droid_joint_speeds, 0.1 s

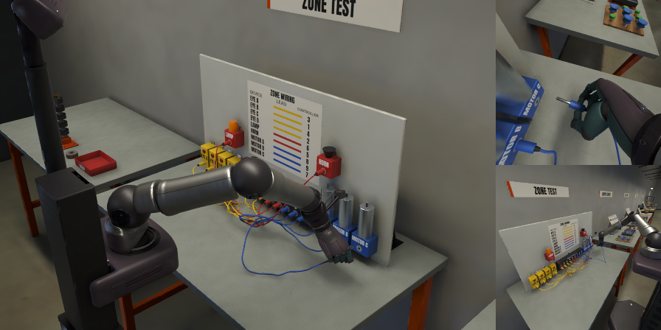R joints 52 70 50 84 82 -54 -35, 623 -259 74, 40 17 -90, -13 -96 -24, 2, tips 18 34 105, 19 58 107, 7 45 62, -10 43 56, -22 42 50. Torso joints 801. Base. Camera -448 -1127 1077, 56 70 -45, 77 -64 -2

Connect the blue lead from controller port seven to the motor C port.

[-0.09, 0.23, -0.03, -0.29, 0.01, 0.17, -0.36, 1.00, 0.000, 0.000, 0.000, 0.000, 0.000, 0.000, 0.000, 0.000, 0.000, 0.000, 0.000, 0.000, 0.000, 0.000, 0.000, 0.000, 0.000, 0.000, 0.00]
